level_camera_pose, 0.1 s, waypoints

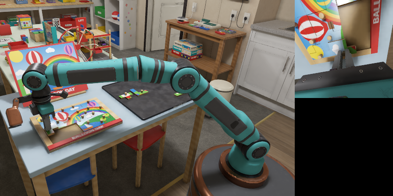R -377 597 752, 0 100 0, 64 0 -77, 11. Camera 1422, 3 50 86, 100 -6 0
R406649438500600500564500423011

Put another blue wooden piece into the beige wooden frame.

R406651438500600500564500424000
